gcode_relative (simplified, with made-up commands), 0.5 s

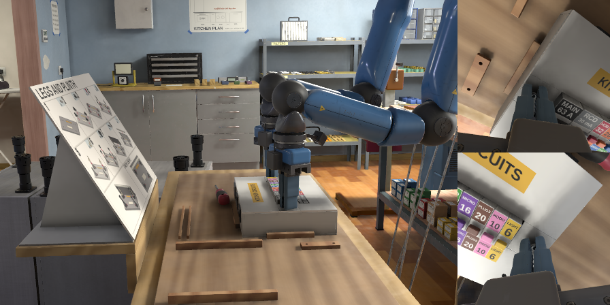R 472 -13 83, 0 -1 -100, 70 -72 1, 7. L 473 246 82, 1 0 -100, 36 -93 0, 7. Base. Camera 645 1302 414, -4 -98 -20, -100 5 -1

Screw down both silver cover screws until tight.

T1 G91 G1 X0.2 Y0.2 Z-0.3 A0.5 B0.1 C-62.5 S0.0
T2 G91 G1 X0.2 Y-0.7 Z-0.1 A0.1 B-0.1 C-62.2 S0.0
